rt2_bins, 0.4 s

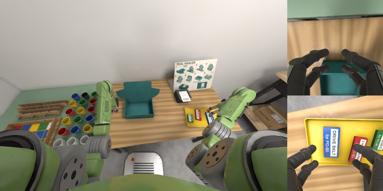R 424 -564 110, 0 1 -100, 4 100 1, 74, tips 19 -46 147, 18 44 147, -18 45 147, -18 -45 147. L 466 227 126, 0 0 -100, 100 6 0, 24, tips 19 20 147, 18 -20 146, -18 -20 147, -18 21 147. Base. Head 0 54. Camera 106 -2 803, 58 0 -81, 0 -100 0

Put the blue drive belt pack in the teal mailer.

0 126 119 127 128 128 119 105 128 128 128 128 128 128 128 128 128 128 128 128 128 128 128 128 128 128 205 128 128 128 128 128 128 128 128 128 128 128 128 128 128 128 128 128
